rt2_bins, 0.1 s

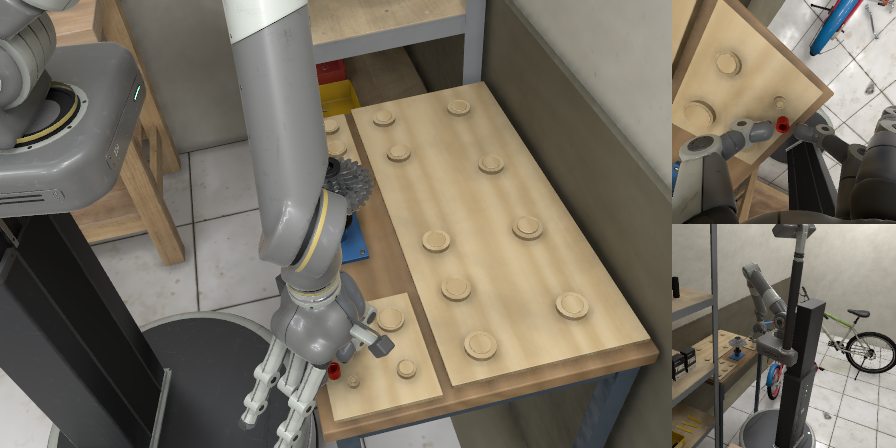R 422 -233 825, 0 0 -100, -67 -74 0, 24, tips 0 -25 158, 30 124 157, 0 22 160, -30 123 159. Base. Camera 507 -669 1567, -8 68 -73, 99 0 -11

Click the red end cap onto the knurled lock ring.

0 128 128 128 128 128 128 222 128 131 128 128 128 128 128 125 128 128 128 128 128 128 128
